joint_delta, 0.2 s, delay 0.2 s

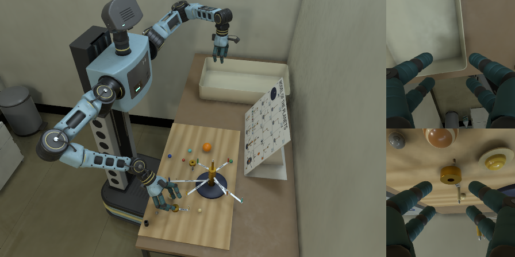R joints 60 100 -97 130 23 -34 -19, 424 -394 57, 66 -3 -75, 5 100 0, 43, tips 19 -30 131, 19 30 131, -19 29 131, -19 -29 131. L joints 144 81 -126 114 104 -103 122, 386 370 272, 0 0 -100, 0 -100 0, 43, tips 19 30 131, 19 -29 131, -19 -29 131, -19 29 131. Torso joints 669. Base. Camera 739 -1008 1175, -24 66 -71, 94 34 0

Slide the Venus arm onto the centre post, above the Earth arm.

R498461490462472505526499t500500500i500500500m500500500r500500500 L500499500499500500500501t500500500i500500501m500500501r500500501 B500500500
